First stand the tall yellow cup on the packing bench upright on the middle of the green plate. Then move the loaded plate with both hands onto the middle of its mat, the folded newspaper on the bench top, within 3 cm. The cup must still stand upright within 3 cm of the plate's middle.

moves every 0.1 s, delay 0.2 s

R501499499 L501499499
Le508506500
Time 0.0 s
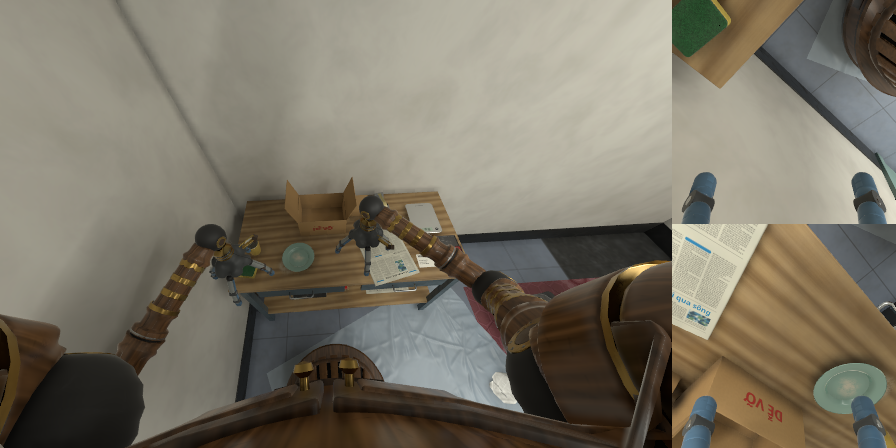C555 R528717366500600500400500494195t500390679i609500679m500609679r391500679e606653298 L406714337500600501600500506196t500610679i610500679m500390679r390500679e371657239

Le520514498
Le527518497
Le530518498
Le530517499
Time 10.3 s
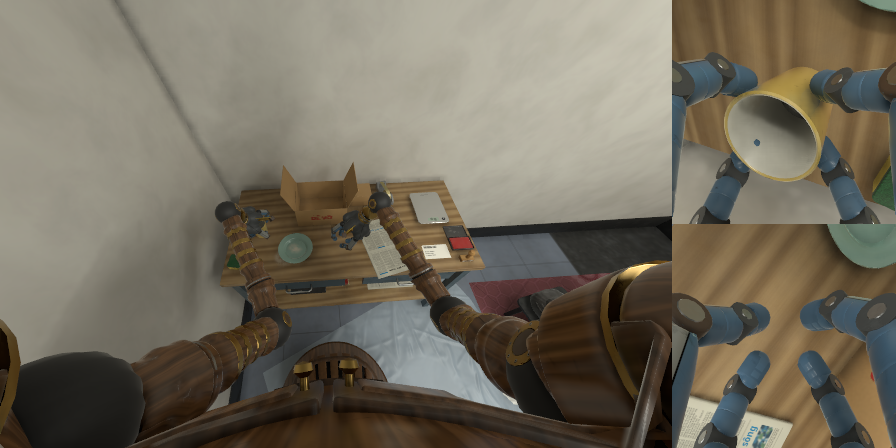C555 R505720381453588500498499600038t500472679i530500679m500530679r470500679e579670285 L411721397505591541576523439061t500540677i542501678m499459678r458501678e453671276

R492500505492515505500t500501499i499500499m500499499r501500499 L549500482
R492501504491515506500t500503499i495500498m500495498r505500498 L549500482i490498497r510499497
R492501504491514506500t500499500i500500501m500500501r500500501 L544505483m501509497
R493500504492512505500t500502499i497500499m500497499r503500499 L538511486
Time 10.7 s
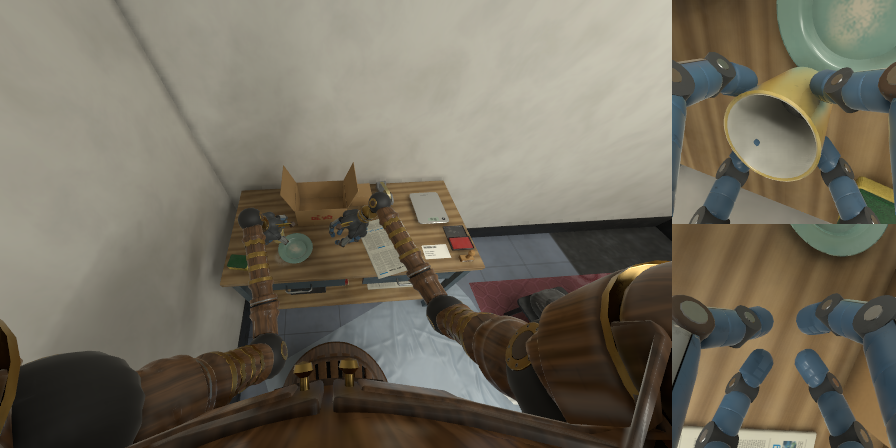C555 R501720383447585500521513597032t500475678i527500678m500527678r473500678e576670286 L432721390505591541576523439061t500540677i542502678m499459678r458501678e450676261

R495500503494509503500t500504498i493500497m500493497r507500497 L524515491
R497500502496506502500t500498501i501500501m500501501r499500501 L511516495
Rt500499500i499500500m500499500r501500500 L503510497
R499499499500501501500t500496503i505500503m500505503r495500503
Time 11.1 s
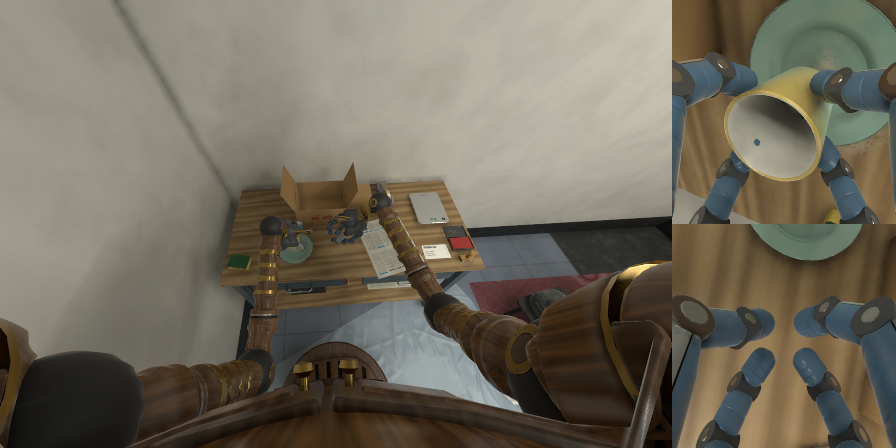C555 R498721386441581500537527589026t500477677i523500677m500523677r477500677e575669287 L448725385505591540576523439061t500540677i542502678m499459678r458501678e444678253

Rt500498501
hold
L499500499
L499505499
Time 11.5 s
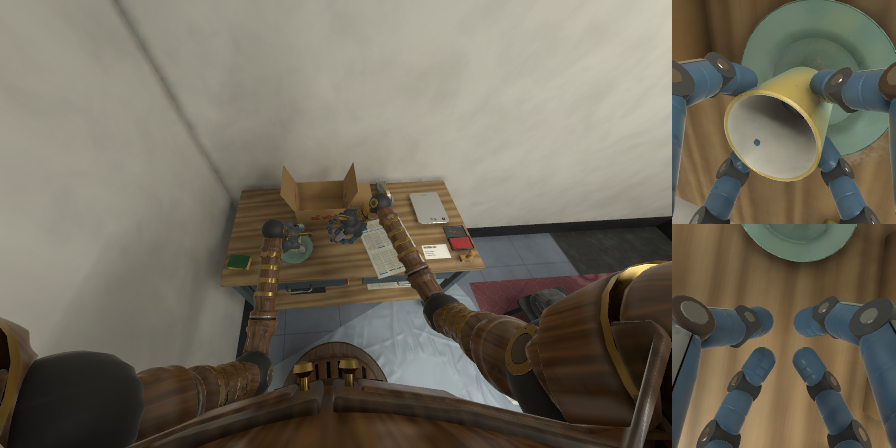C555 R498721386440580500539529587031t500474679i525500679m500525679r475500679e575670287 L449728384506591540576523438061t500540677i542502678m499459678r458501678e443678252

L499510499
L499511499
L499509498
L499507498
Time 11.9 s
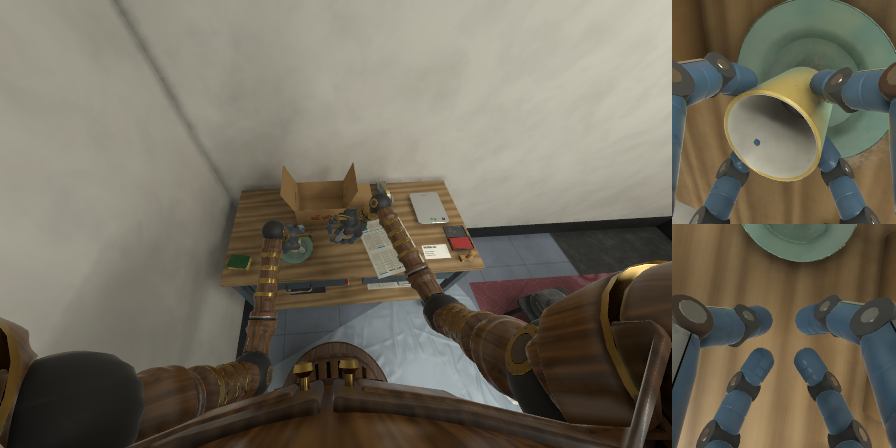C555 R498721386440580501539529588032t500474679i526500679m500526679r474500679e574670287 L449731384506591540576522438061t500540677i542502678m499459678r458501678e442678252

L500505499t500498500i492498498m501507498r507499498
L500502499t500499500i497499499m500502499r503500499
Lt500501500i501500500m500499500r499500500
Li501500500m500499500
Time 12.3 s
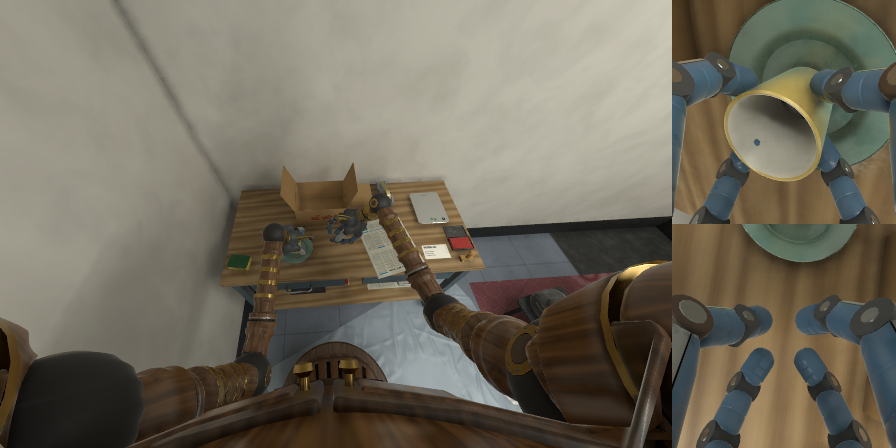C555 R498721386440580501539529588032t500474679i526500679m500526679r474500679e575670287 L448735384506591540576522438061t500540677i542502678m499459678r458501678e441678251

Lt500502500i501500500m500499500r498500500
Lt500503500i502500500m500498500r497500500
Lt500506500i506500500m500493500r494500500
Lt500512501i512499500m500488500r489500500
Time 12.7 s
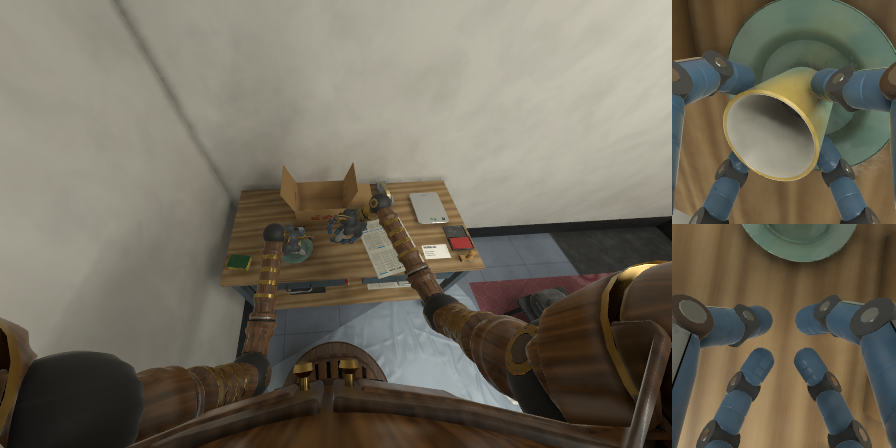C555 R498721386440580500539529588032t500474679i526500679m500526679r474500679e574670287 L448735384506591540576522438065t500541678i544501679m499457678r456501678e441678251

Lt500512501m501488500r490499500
hold
hold
Lr498500500
